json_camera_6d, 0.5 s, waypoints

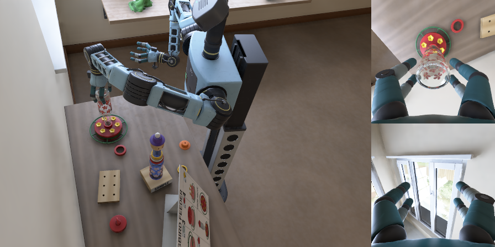R -281 -410 1566, -96 -27 9, -26 73 -63, 85, tips 18 -51 131, 19 51 131, -19 50 131, -19 -50 131. L -370 -129 1235, -10 63 77, -16 75 -64, 60, tips 19 38 131, 19 -38 131, -19 -38 131, -19 38 131. Base. Camera 1162, 10 -63 -77
{"right": {"position": [-0.281, -0.410, 1.566], "rotation": [-0.102, 0.630, 0.770, -0.262, 0.729, -0.632], "gripper": 0.085, "thumb": [0.018, -0.051, 0.131], "index": [0.019, 0.051, 0.131], "middle": [-0.019, 0.050, 0.131], "ring": [-0.019, -0.050, 0.131]}, "left": {"position": [-0.370, -0.129, 1.235], "rotation": [0.982, 0.189, -0.026, -0.162, 0.753, -0.637], "gripper": 0.060, "thumb": [0.019, 0.038, 0.131], "index": [0.019, -0.038, 0.131], "middle": [-0.019, -0.038, 0.131], "ring": [-0.019, 0.038, 0.131]}, "base": [0.000, 0.000, 0.000]}

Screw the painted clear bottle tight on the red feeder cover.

{"right": {"position": [-0.280, -0.410, 1.566], "rotation": [-0.102, 0.630, 0.770, -0.262, 0.729, -0.632], "gripper": 0.085, "thumb": [0.018, -0.051, 0.131], "index": [0.019, 0.051, 0.131], "middle": [-0.019, 0.051, 0.131], "ring": [-0.019, -0.051, 0.131]}, "left": {"position": [-0.370, -0.129, 1.234], "rotation": [0.962, -0.140, 0.237, 0.257, 0.762, -0.594], "gripper": 0.031, "thumb": [0.019, 0.025, 0.131], "index": [0.019, -0.026, 0.131], "middle": [-0.019, -0.025, 0.131], "ring": [-0.019, 0.026, 0.131]}, "base": [0.000, 0.000, 0.000]}
